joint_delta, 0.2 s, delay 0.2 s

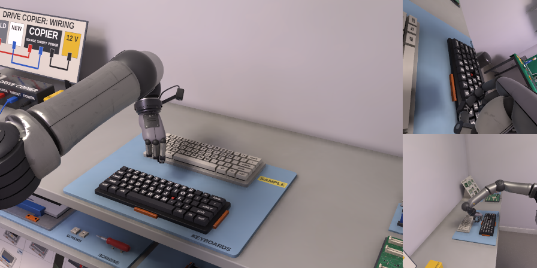R joints 103 11 49 61 120 102 -4, 510 -118 56, -1 0 -100, -75 -66 0, 6, tips 15 25 91, 16 49 92, 5 38 53, -9 36 47. Torso joints 730. Base. Camera -289 -711 671, 75 45 -48, 50 -87 -2

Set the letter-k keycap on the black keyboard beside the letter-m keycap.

R495607510516644475778494t500506498i501493497m500500500r500500500 B500500500
